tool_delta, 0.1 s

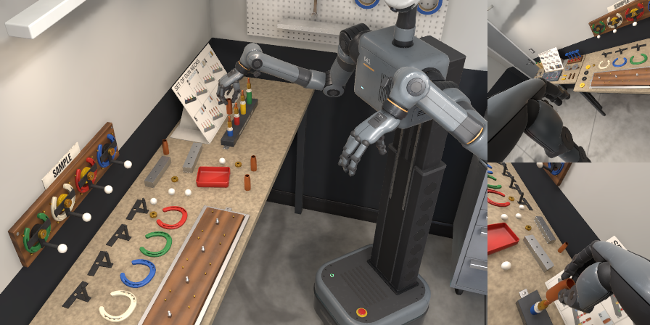R -101 1241 1966, -4 100 -2, -97 -4 -22, 14, tips 16 31 123, 25 61 125, 6 61 125, -14 43 56. L 280 887 1118, 0 100 0, 90 0 44, 96, tips 17 13 122, 29 -106 123, 6 -107 125, -18 -107 121. Base. Camera 2318, -2 63 78, 100 3 0

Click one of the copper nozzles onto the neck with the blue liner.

R487502505499499509487t503521493i499489496m500491496r500499500 L499500500
